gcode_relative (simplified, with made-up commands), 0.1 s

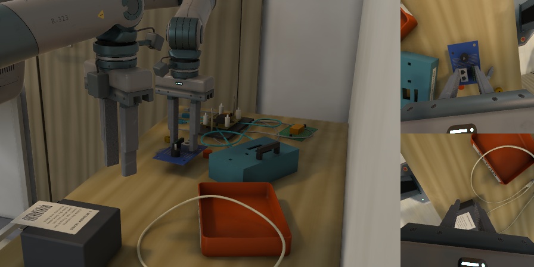R 561 -187 142, -1 0 -100, 89 -46 -1, 42. L 536 155 53, -1 1 -100, -99 11 1, 41. Base. Camera 944 -843 466, -32 88 -34, 94 35 2

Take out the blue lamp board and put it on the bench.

T2 G91 G1 X0.0 Y-2.2 Z-6.0 A0.0 B0.0 C0.0 S34.8
